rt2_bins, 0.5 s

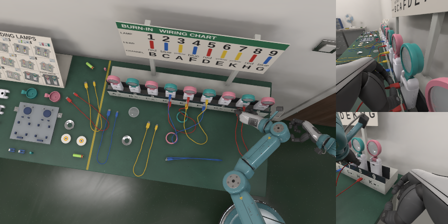R 582 103 129, -10 61 -79, 98 17 0, 12, tips 18 28 107, 18 66 108, 6 44 74. L 655 325 133, 60 9 -79, 12 -99 -3, 1, tips 17 -35 106, 18 -56 109, 6 -45 63. Base. Camera 287 637 1357, 24 3 -97, 15 -99 1

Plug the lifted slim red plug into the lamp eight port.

0 128 128 128 128 128 128 223 128 128 128 128 128 128 128 128 128 131 128 128 128 129 129 254 128 128 128 128 128 128 128 128 128 128 128 128
